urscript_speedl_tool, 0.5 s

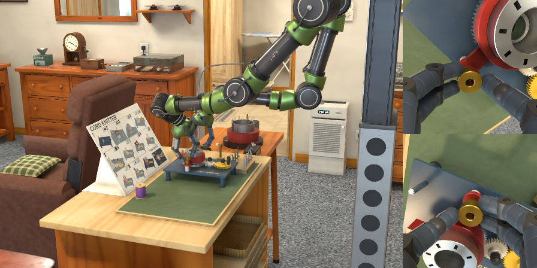R -15 673 2166, -12 99 -2, 99 12 12, 20, tips 0 -20 145, 12 17 146, -12 17 146. L -66 673 2025, 11 99 5, 91 -12 39, 20, tips 0 21 146, 12 -16 146, -12 -17 147. Base. Camera 795, 0 28 96, 100 1 0

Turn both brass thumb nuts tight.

speedl(in_tool([-0.001, -0.001, -0.007, 0.00, -0.23, -1.98]), a=5) # right
rq_move(209) # right
set_thumb([0.000, 0.000, 0.000]) # right
set_index([0.000, 0.003, 0.000]) # right
set_middle([0.000, 0.003, 0.000]) # right
speedl(in_tool([-0.002, 0.001, -0.007, 0.01, 0.23, -1.93]), a=5) # left
rq_move(206) # left
set_thumb([0.000, 0.003, 0.000]) # left
set_index([0.000, -0.003, 0.001]) # left
set_middle([0.000, -0.003, 0.000]) # left
set_base([0.000, 0.000, 0.000])
